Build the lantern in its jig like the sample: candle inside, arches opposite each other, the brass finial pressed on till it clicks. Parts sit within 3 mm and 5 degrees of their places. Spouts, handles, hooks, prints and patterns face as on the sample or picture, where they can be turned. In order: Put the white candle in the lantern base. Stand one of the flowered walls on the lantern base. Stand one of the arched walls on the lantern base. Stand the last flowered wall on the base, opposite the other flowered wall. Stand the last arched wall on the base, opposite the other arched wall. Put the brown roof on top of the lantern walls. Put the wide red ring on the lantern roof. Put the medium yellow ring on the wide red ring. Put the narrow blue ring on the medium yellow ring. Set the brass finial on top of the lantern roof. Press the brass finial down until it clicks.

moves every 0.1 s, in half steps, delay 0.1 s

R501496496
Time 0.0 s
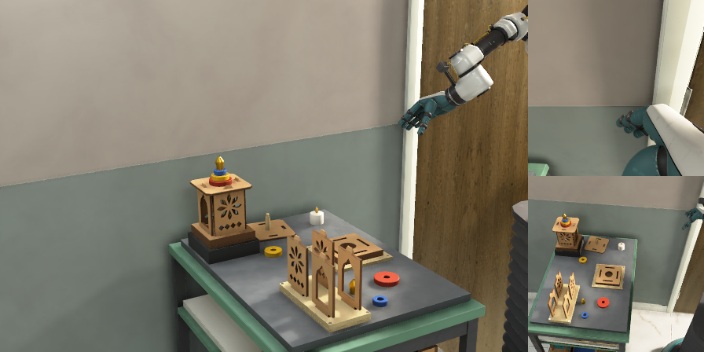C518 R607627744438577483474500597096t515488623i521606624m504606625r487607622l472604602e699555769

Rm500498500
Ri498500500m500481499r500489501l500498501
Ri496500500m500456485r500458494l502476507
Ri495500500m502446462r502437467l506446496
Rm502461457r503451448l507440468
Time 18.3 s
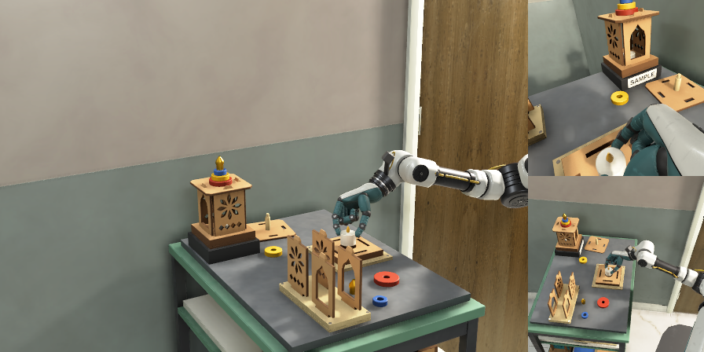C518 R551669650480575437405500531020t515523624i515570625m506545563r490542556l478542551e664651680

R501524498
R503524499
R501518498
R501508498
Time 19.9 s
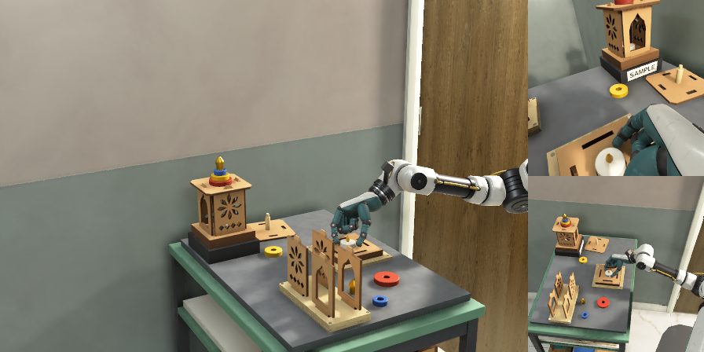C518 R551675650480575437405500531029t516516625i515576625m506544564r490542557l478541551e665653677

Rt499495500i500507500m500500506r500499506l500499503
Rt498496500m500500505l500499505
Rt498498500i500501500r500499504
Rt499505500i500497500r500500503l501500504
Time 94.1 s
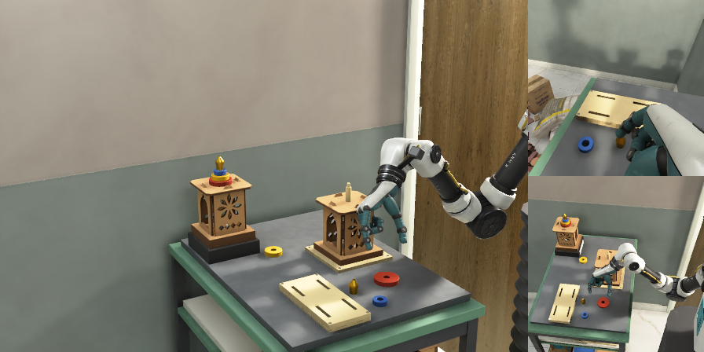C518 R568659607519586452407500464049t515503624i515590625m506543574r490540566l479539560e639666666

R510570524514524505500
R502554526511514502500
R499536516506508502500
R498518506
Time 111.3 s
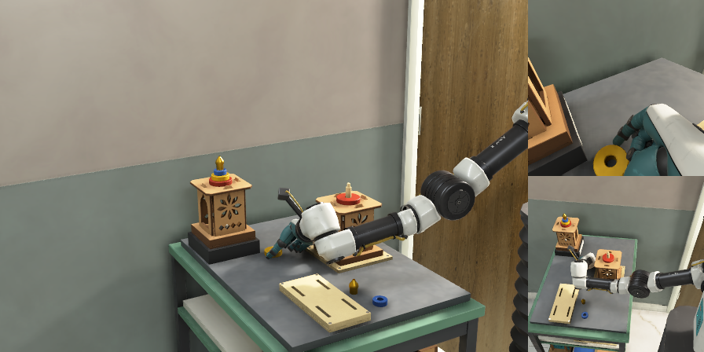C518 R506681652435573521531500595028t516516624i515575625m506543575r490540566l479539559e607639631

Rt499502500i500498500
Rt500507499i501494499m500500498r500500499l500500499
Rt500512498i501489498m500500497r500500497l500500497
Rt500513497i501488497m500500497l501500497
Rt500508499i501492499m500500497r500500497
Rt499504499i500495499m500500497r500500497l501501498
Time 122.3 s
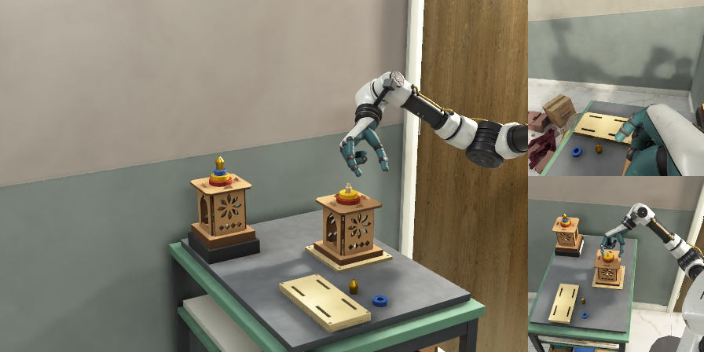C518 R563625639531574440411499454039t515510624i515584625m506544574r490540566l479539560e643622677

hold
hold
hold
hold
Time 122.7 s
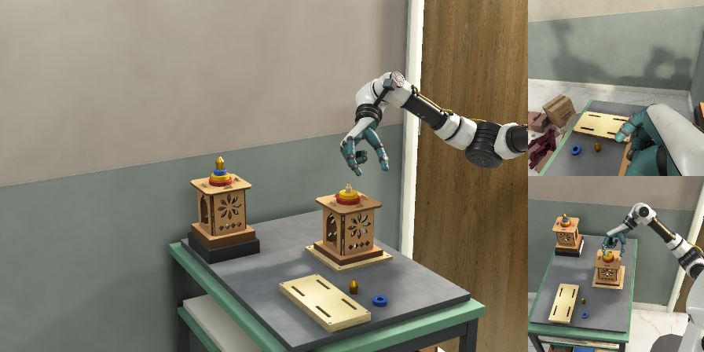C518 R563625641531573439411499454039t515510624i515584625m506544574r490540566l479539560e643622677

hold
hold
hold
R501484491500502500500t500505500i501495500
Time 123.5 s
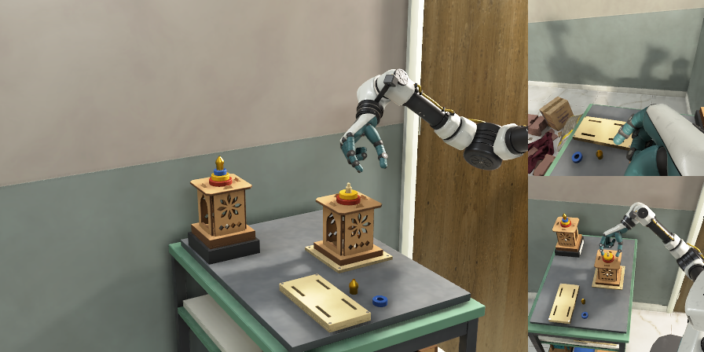C518 R562622635529574439410499457032t515515624i515578625m506544574r490540566l479539560e642623676

R492552401502532501500t500504500i500495500m500499500r500501500l500500499
R498574402503534499500t500498501i500503501m500500501r500500501
R503580410502534501500t499494501l501500501
R505588414502532501500
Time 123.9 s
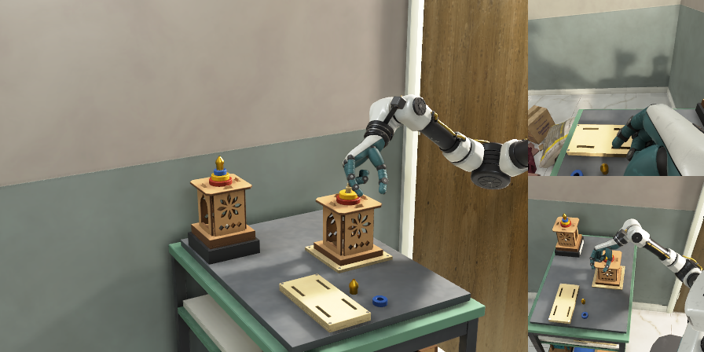C518 R560633617516575436403500476026t515518625i515575626m506543574r490540566l478539559e644634671

R507588418502530501500
R510592420503528499500
R512594421503524499500
R513596424503518499500
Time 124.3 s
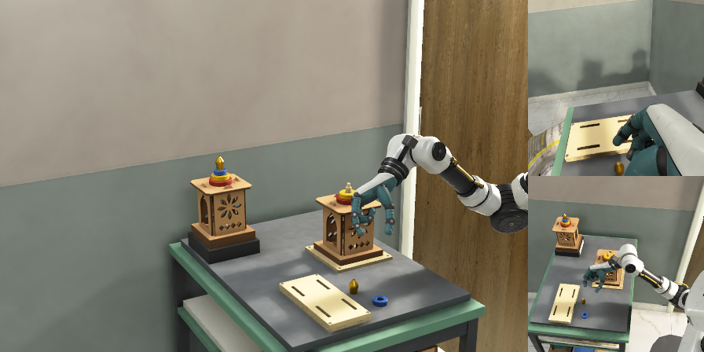C518 R560651601503575434400500495029t515516624i515577626m506544574r490540566l479539560e650656651

R510594427502514501500
R509584441502510501500
R507568457502506501500
R505544475502504501500
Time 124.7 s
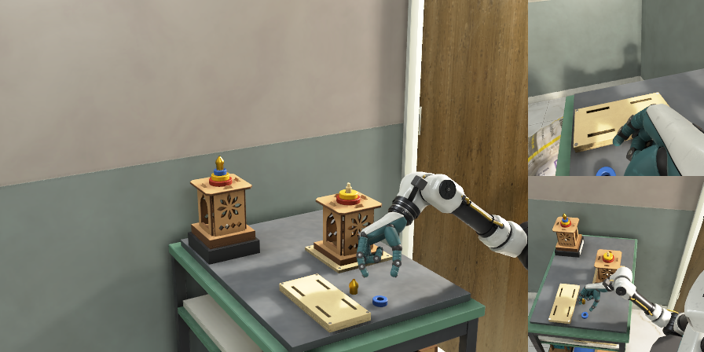C518 R561668589498575434400500504029t515516624i515577626m506544574r490540566l479539560e658670624

R503526488
R501508496
R501502498
hold
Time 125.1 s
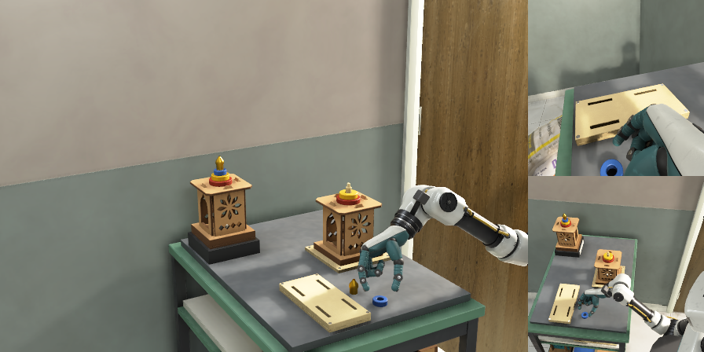C518 R562674587497576435400500505029t515516624i515577626m506544574r490540566l479539560e661671617

hold
hold
R502506497
R502514494501500498500
R502526494
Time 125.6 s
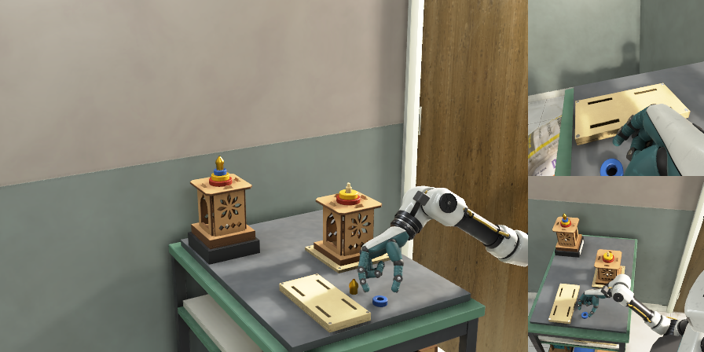C518 R562675586497576435400500505029t515516624i515577626m506544574r490540566l479539560e661671617

R502528497
R501526498
R501516498
hold
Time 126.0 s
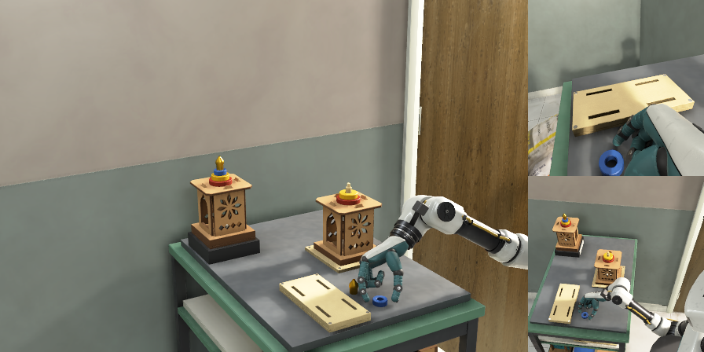C518 R562680586497576435400500505029t515516624i515577626m506544574r490540566l479539560e663672616

hold
Rt500506500i500494500
hold
Rt500506500i500494500
Rt499505500i499493500
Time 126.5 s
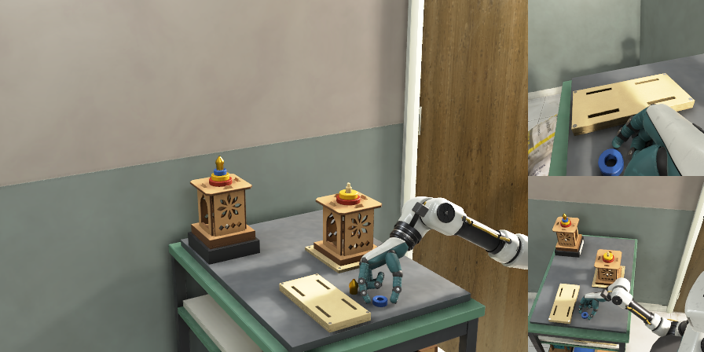C518 R562681586497576435400500505024t516520625i516573626m506544574r490540566l479539560e663672616

Rt499504500i499493500
Rt500504500i500492499
Rt500502500
Rt500505499i501492498m500500499r500500499
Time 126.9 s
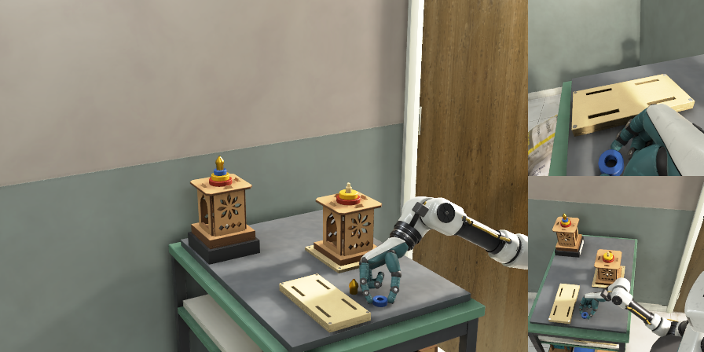C518 R562680586497576435400500505017t515524625i515568626m506544574r490540566l479539560e663672616

Rt500510497i501488497m500500497r500500497l500500498
Rt500514496i502485496
Rm500500497r500500497l500500497
Rm500500497r500500497
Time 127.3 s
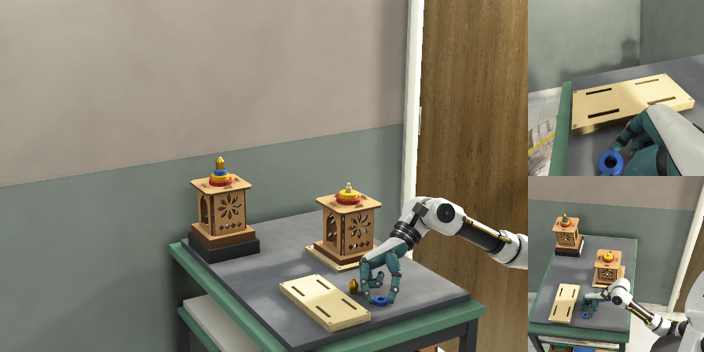C518 R562681586497576435400500505016t515525624i515566626m507544572r490540564l479539558e663672616

Rm500500497r500500497l501500498
Rm500500497r500500497l501501498
hold
Rm500500497r500500497l500500498
R503492499
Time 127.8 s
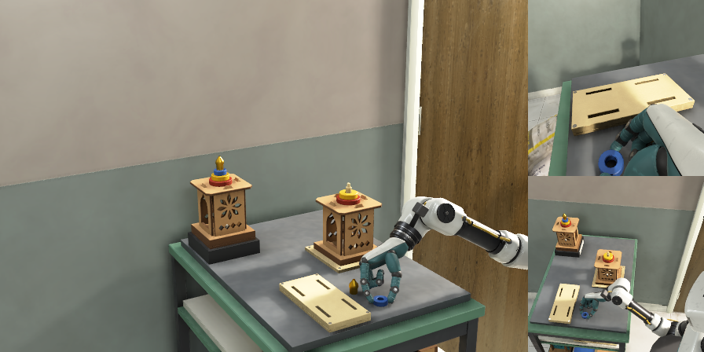C518 R562681586497576435400500505015t515525624i515566626m507544567r491540560l479540554e663672616

R502478501t501513497m500500497r499501498l500500498
R501458510t501511498i501488497m500500497l500501498
R497436522t501507499i501492498m500501498
R498418539500498500500t501506499i501493498m500501500r500502499
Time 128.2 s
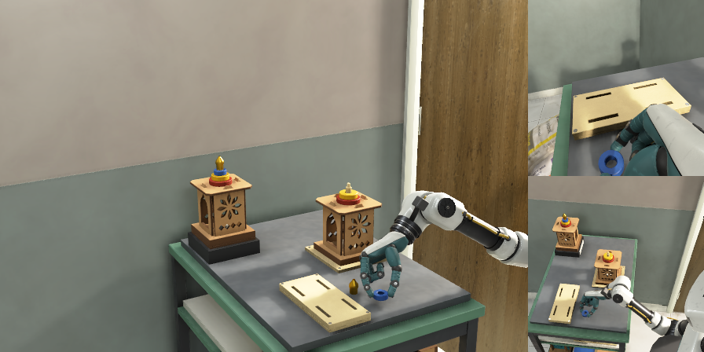C518 R562676587497576435400500505016t515524624i515566626m507544563r490541557l479541552e662672617

R496404553498496499500m500500502r500502500l500500501
R495396564500494500500t500507499r500501501
R494396570500492500500
R493400575500490500500
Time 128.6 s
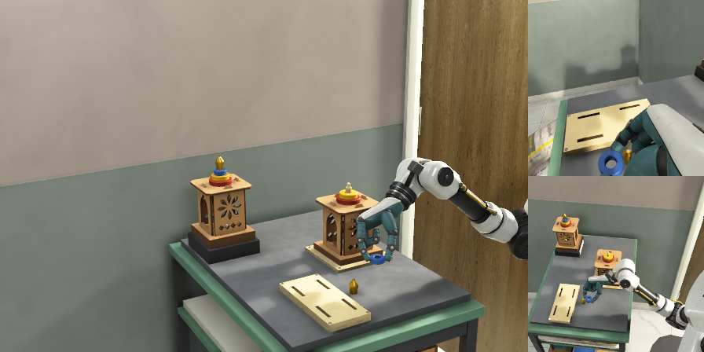C518 R561658598499576435400500502017t515524624i515566625m507544565r490542558l478541553e655666635

R492404579499488502500
R490410583500488500500t501508499m500500501
R488416589500486500500
R485424594498484499500
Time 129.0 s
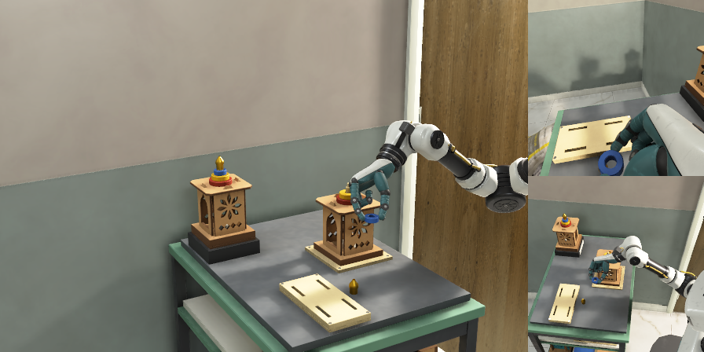C518 R559641614504576435400501495017t515524625i515566625m507544565r490542558l478541553e651647663

R481432600497484501500t500507498
R476448604499484502500
R471464611500486500500
R472484602500488500500
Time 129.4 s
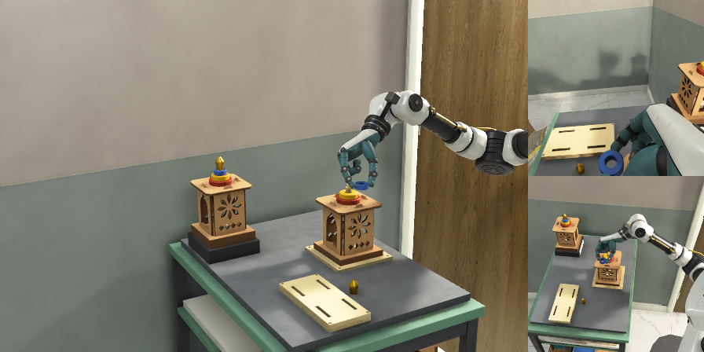C518 R555630634511576436401500484017t515524624i515566625m507544566r490542558l478541553e649628677

R476500583t501509499i501492499
R483512554500496500500t501510498i501491498m500500499r500500499
R493516529t501511498i501489498m500500498l500501499
R499512509502498501500t500506499i500493498
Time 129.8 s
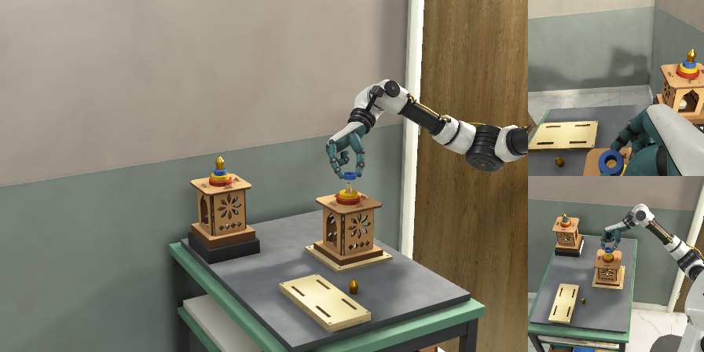C518 R551630649514575436402500480016t515525624i515567626m507544565r490542558l478541553e643624676

Rm499500500
Rm500500501r500500501l501499501
Ri501493499m500500502
hold
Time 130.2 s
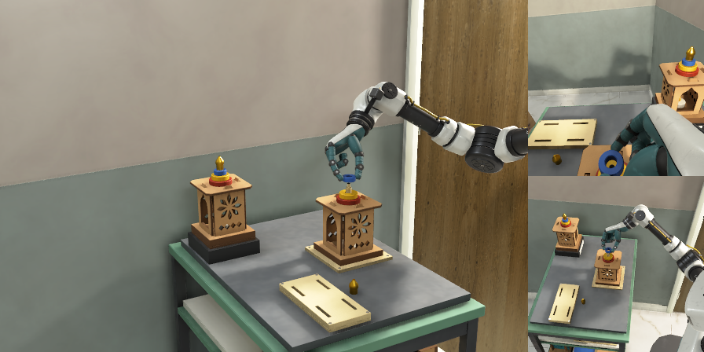C518 R551632650514576436402500479016t515524624i515567626m507544565r490542558l478541552e642625675

hold
R502498497
R501502496
R501512496
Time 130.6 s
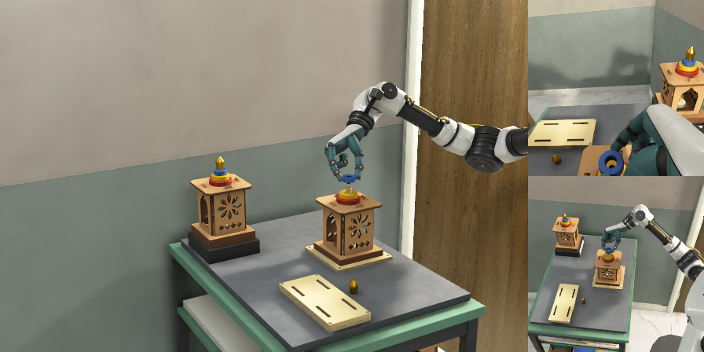C518 R551632650514576436402500479016t515524624i515567626m507544566r490542558l479541553e642625675

R502522497
R504526498
R504524498
R502516497
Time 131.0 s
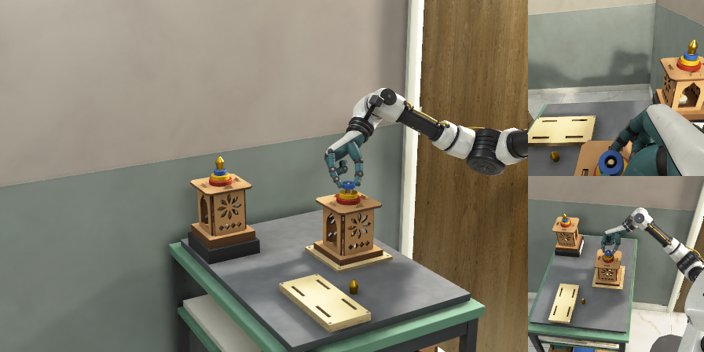C518 R551637650514576436402500479016t515524624i515567626m507544566r490542558l479541553e643626675

R502510497
hold
hold
hold
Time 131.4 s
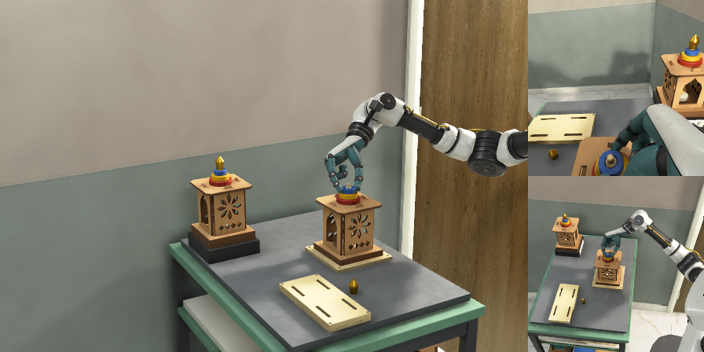C518 R551639650514576436402500479016t515524624i515567626m507544566r490542558l479541553e644627675

Rt500504499i501496499
Rt500499500i500499500
Rt500498500i500502500
Rt500496500i500504500
Rt500490500i500512499m500500502r500500502l500500502
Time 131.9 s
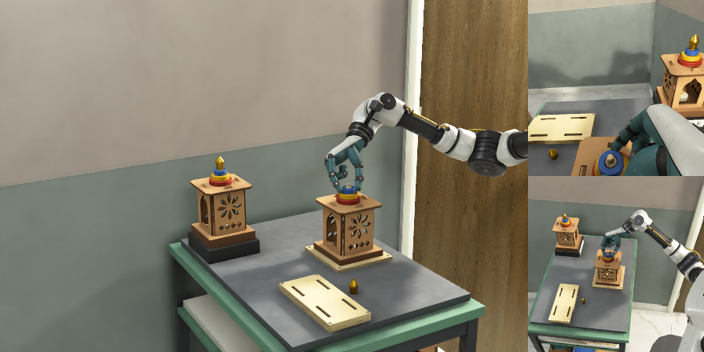C518 R551639650514576436402500479019t515522624i515568626m507544566r490542558l479541553e644627675

Rt500493500i500510499m500498504r500499504
Rt500497500i500506500m500500506r500499504
Rt500501500i500501500m500500505r500499504l500500502
R503494499i500499500m500501504r500499503
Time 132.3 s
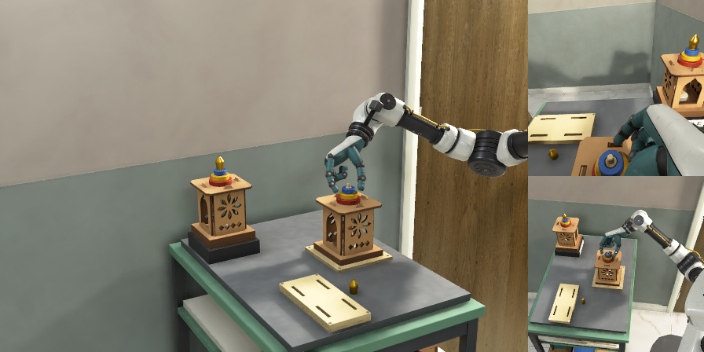C518 R551639650514576436402500479031t515515624i515578625m507543570r490541562l478541555e644627675

Rr500500502l500500502
R501492498r500500502l500500502
R502490497
R502484494
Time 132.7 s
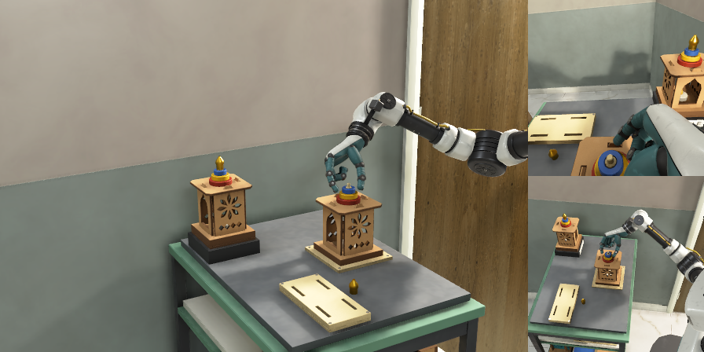C518 R551639650514576436402500479030t515516625i515578625m507544574r490541565l478540557e644627675

R504474491500502500500l500499501
R505462475
R506454451500504500500
R509458422500508500500l501500501
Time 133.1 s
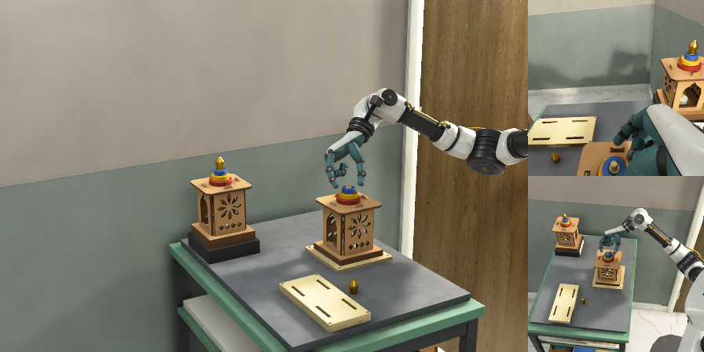C518 R551635648513576436402500480030t515516625i515578625m507544574r490541566l478540559e643626675

R514474396498512499500
R517496381497518501500l501500501
R519518378496522499500
R519538382496526499500
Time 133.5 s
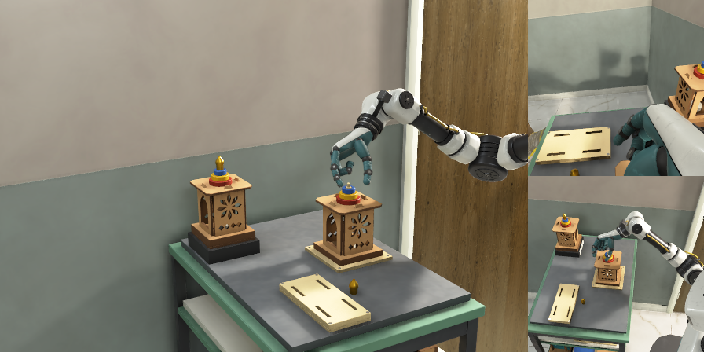C518 R552630630509575435401501487030t515516625i515578625m507544574r490541566l479540560e644632672

R519556390496528499500
R515572402494532501500
R509586415494534501500
R500596432494534501500
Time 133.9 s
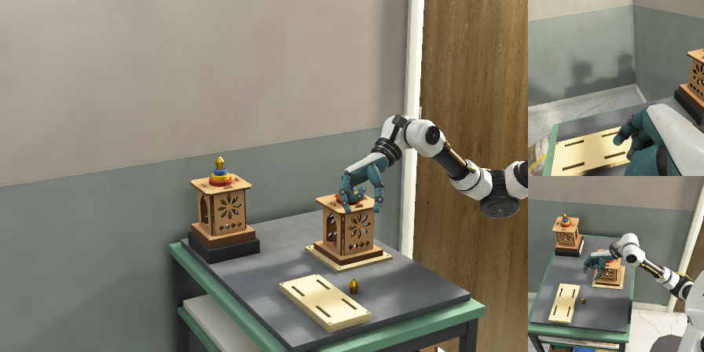C518 R554640609496573432400500506030t515516625i515578625m507544574r490541566l479539560e646652655

R489606452494532501500
R482604473496526502500
R478588493497518501500
R483562503499510502500
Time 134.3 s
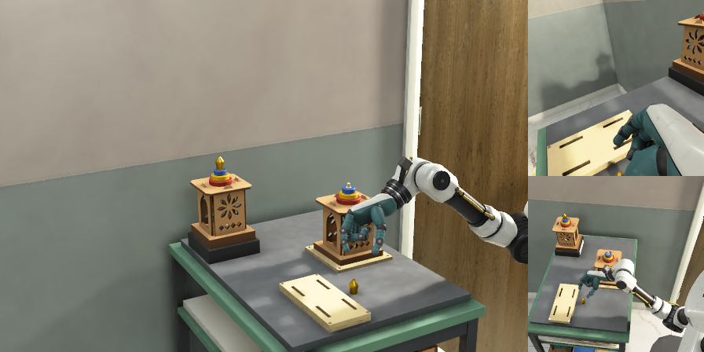C518 R552660599482570431404500526030t515516625i515578625m507544574r490541566l479539560e655668629

R492538504
R497518501
R501504498
hold
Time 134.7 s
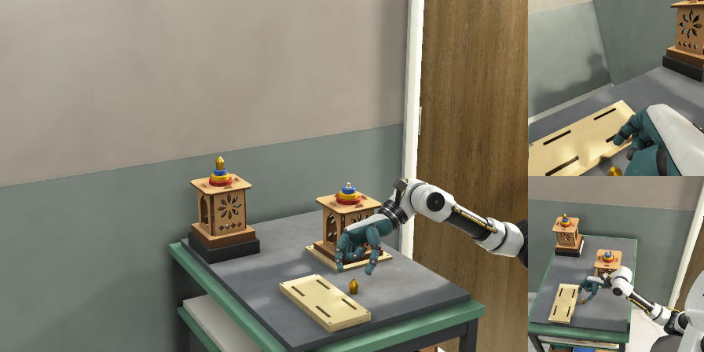C518 R549670600478570432405500530030t515516625i515578625m507544574r490541566l479539560e658669626

hold
R502504497t500504500i500497500
R501512496t501516498i502485498m500500498r500500498l500500498
R501522496t500504499i500496499m500499500r500499500l500499500
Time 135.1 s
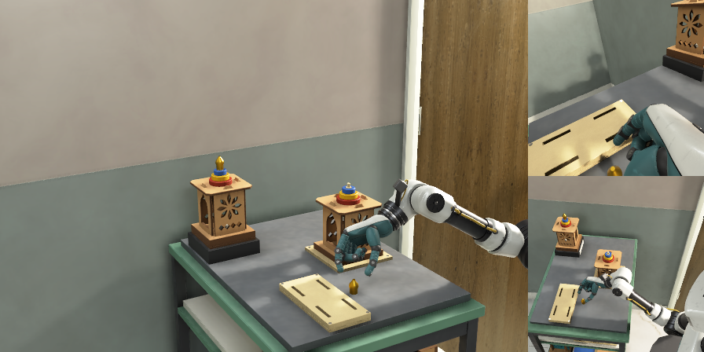C518 R549670600478570432405500531029t515517625i515577625m507544574r490541566l479539560e658669626

R499526497t501516496i502484496m500500499r500500498l500500498
R501528498t499495501i499504501m500500501r500500501l500500501
R503526499
R503518499
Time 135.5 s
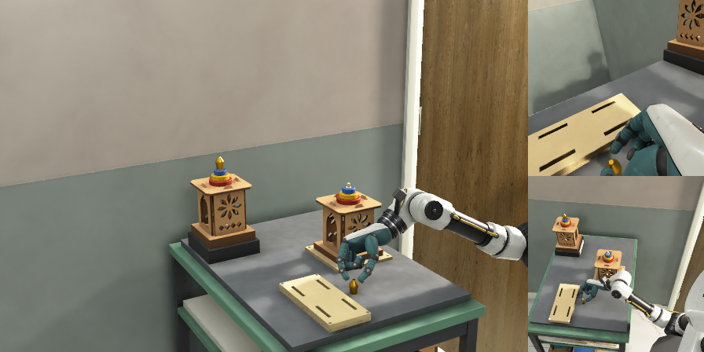C518 R549675599478570432405500530009t516530623i517564623m507544573r490540565l479539558e660670625

R501510498
hold
hold
hold
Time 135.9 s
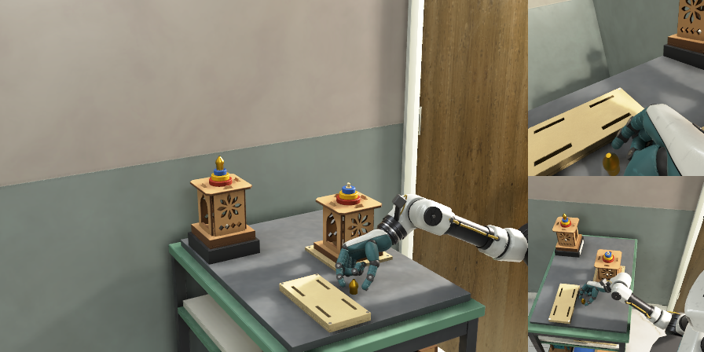C518 R549679599478570432405500530022t515521624i515572625m507544574r490540566l479539560e660670624

Rt501506500i500496500
hold
Rt500506500i500495500
Rt500505500i500495500
Rt500504500i500495500
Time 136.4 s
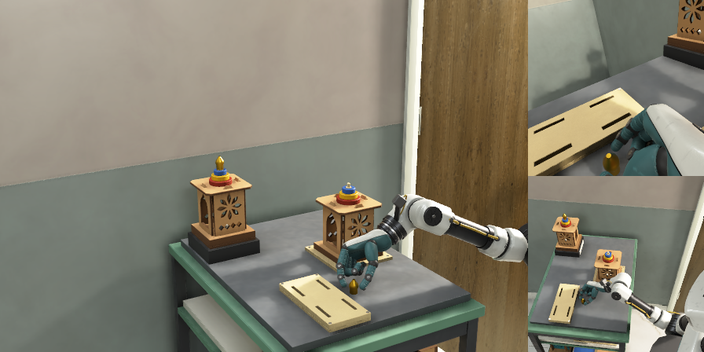C518 R549678599478570432405500531014t515527624i515568625m507544574r490540566l479539560e660670624

Rt500504500i500495500
Rt500504500i500495500
Rt500503499i500497499
Rt500508497i501493497m500500498r500500498l500500498
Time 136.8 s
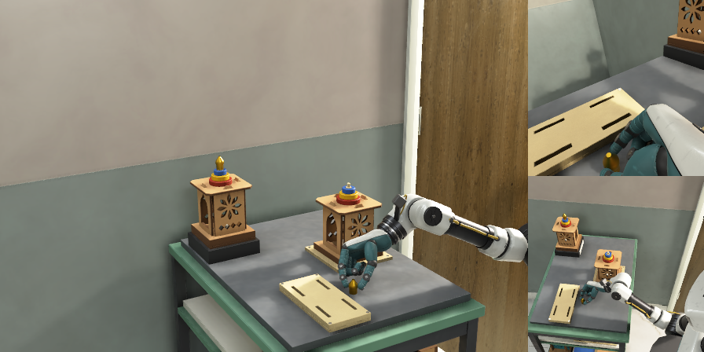C518 R549678599478570432405500531009t515530625i515564626m507544574r490540566l479539560e660670624

Rt501513496i502488496m500500497r500500497
Rt501513496m500500497l501500497
Rm500500497r500500497
Rm500500497r500500497l501501498
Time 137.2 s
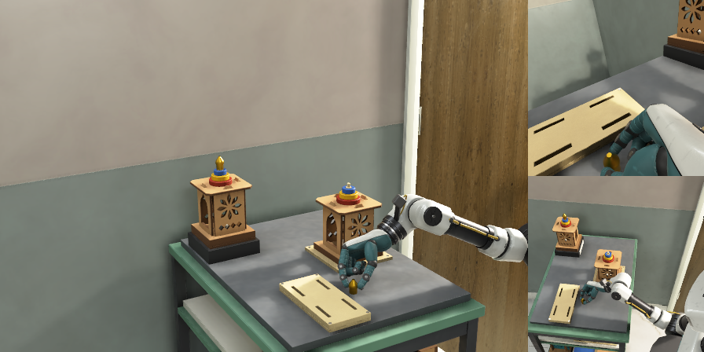C518 R549678599478570432405500531007t515531624i515563625m507544571r490540563l479539557e660670624

Rm500500497r500500497l500500498
hold
Rm500500497r500500497l500500498
R504490498
R504478498m500500497r500501497l500501498
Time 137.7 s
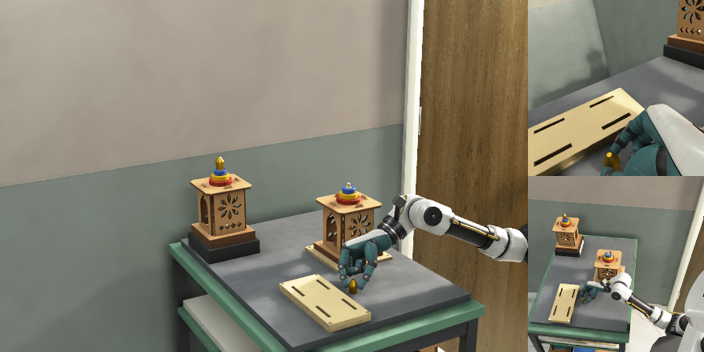C518 R549678599478570432405500531007t515532624i515563625m507544566r491540559l479540554e660670624

R506456494
R508434488500496500500m500501498l500501498
R511410488500492500500r499501499
R513394492500486500500
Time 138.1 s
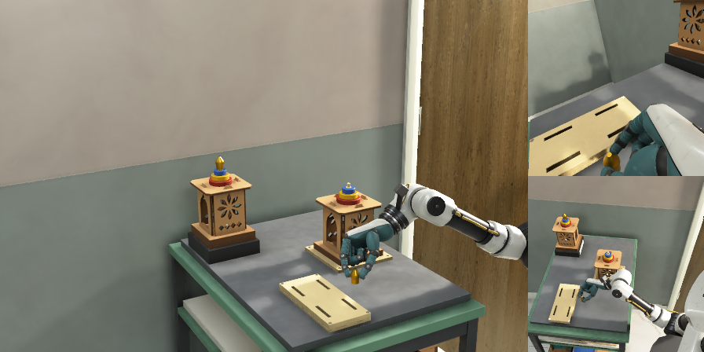C518 R550670598479570431404500529007t515532624i515563625m507545564r491541557l479541552e659670624

R512386508502480501500
R506386531502474501500r500502499l500501500
R500392553501468498500
R495404572501468498500
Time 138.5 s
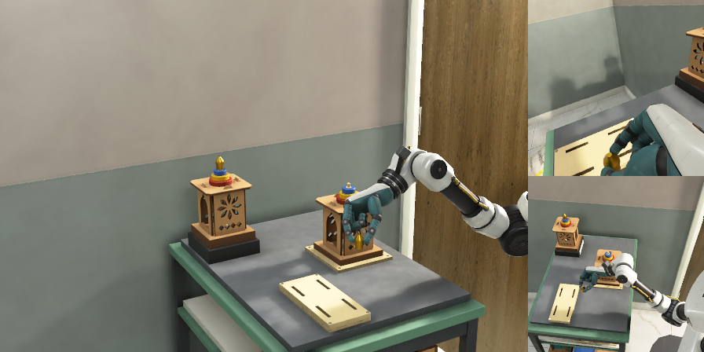C518 R552649601488570430401499516007t515532624i515563625m507545563r490543556l478542551e650664635

R493416585500468500500
R492428594497472501500
R494436602498474499500
R495446608498478499500
